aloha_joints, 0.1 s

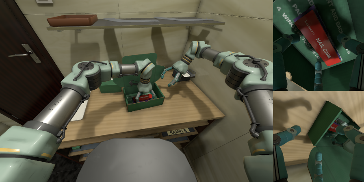R joints 99 30 -107 46 -79 108 51, 614 -220 129, -16 49 -86, -25 82 52, 86, tips 0 -51 146, 44 26 146, -44 25 146. L joints 93 0 -102 67 -112 96 52, 550 -52 33, 0 0 -100, 97 26 0, 91, tips 0 54 147, 46 -27 147, -46 -27 147. Torso joints 257. Base. Head 0 43. Camera 110 -2 517, 73 0 -69, 0 -100 0
[1.625, 0.003, -1.777, 1.169, -1.949, 1.678, 0.901, 0.64, 0.000, 0.054, 0.147, 0.046, -0.027, 0.147, -0.046, -0.027, 0.147, 1.727, 0.522, -1.867, 0.795, -1.383, 1.878, 0.895, 0.61, 0.000, -0.051, 0.146, 0.044, 0.026, 0.146, -0.044, 0.025, 0.146, 0.257, 0.000, 0.000, 0.000, 0.001, 0.751]

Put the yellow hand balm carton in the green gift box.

[1.660, 0.005, -1.770, 1.173, -1.933, 1.704, 0.887, 0.65, 0.000, 0.054, 0.147, 0.046, -0.027, 0.147, -0.047, -0.027, 0.147, 1.728, 0.523, -1.867, 0.797, -1.383, 1.878, 0.896, 0.61, 0.000, -0.051, 0.146, 0.044, 0.026, 0.146, -0.044, 0.025, 0.146, 0.257, 0.000, 0.000, 0.000, 0.001, 0.751]
